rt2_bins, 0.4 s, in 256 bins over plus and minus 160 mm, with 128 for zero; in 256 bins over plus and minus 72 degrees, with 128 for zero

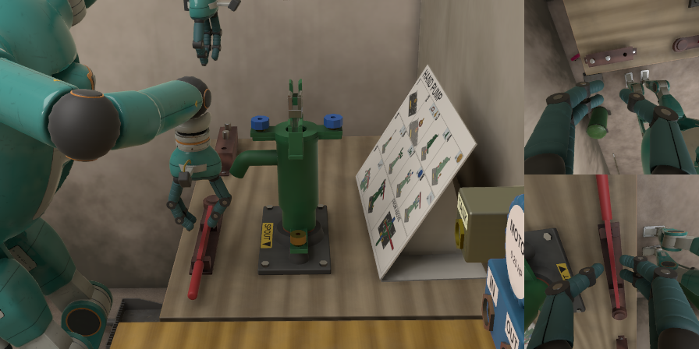R 408 -176 82, 1 0 -100, -100 6 -1, 22, tips 0 -20 145, 12 19 147, -12 19 147. L 379 262 253, 0 1 -100, -21 -98 -1, 22, tips 0 20 145, 12 -19 147, -12 -19 147. Base. Camera 614 -1381 757, -7 90 -44, 100 6 -4

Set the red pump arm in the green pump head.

0 129 125 123 128 128 132 211 128 128 128 128 128 128 128 128 128 128 128 128 128 128 128 210 128 128 128 128 128 128 128 128 128 128 128 128
